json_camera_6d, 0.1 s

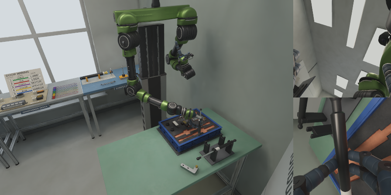R 387 204 1159, 69 70 17, -65 50 57, 12, tips 0 -14 144, 12 15 146, -12 16 146. L 249 -347 1120, -29 -47 -84, -41 -73 55, 126, tips 0 75 145, 12 -74 147, -12 -74 147. Base. Camera 930, -7 -86 -51
{"right": {"position": [0.387, 0.204, 1.159], "rotation": [-0.314, 0.501, -0.806, -0.652, 0.503, 0.567], "gripper": 0.012, "thumb": [0.000, -0.014, 0.144], "index": [0.012, 0.015, 0.146], "middle": [-0.012, 0.016, 0.146]}, "left": {"position": [0.249, -0.347, 1.120], "rotation": [0.866, -0.500, -0.017, -0.410, -0.728, 0.550], "gripper": 0.126, "thumb": [0.000, 0.075, 0.145], "index": [0.012, -0.074, 0.147], "middle": [-0.012, -0.074, 0.147]}, "base": [0.000, 0.000, 0.000]}

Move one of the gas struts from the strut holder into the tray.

{"right": {"position": [0.370, 0.205, 1.163], "rotation": [-0.483, 0.510, -0.712, -0.607, 0.391, 0.692], "gripper": 0.000, "thumb": [0.000, 0.012, 0.129], "index": [0.012, -0.009, 0.134], "middle": [-0.012, -0.009, 0.133]}, "left": {"position": [0.249, -0.347, 1.120], "rotation": [0.866, -0.500, -0.016, -0.410, -0.728, 0.550], "gripper": 0.126, "thumb": [0.000, 0.075, 0.145], "index": [0.012, -0.074, 0.147], "middle": [-0.012, -0.074, 0.147]}, "base": [0.000, 0.000, 0.000]}
